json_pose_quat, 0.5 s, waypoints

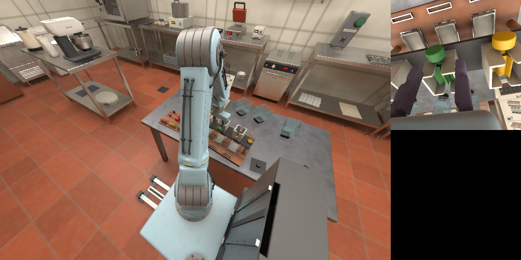R 162 -408 222, -1 0 -100, 99 -14 -1, 47. Base. Camera -20 119 777, 34 -55 -76, -85 -52 0
{"arm": {"position": [0.162, -0.408, 0.222], "rotation": [0.002, -0.755, -0.656, 0.003], "gripper": 0.047}, "base": [0.000, 0.000, 0.000]}

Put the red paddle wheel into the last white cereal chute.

{"arm": {"position": [0.325, -0.419, 0.208], "rotation": [0.000, -0.733, -0.680, 0.005]}}
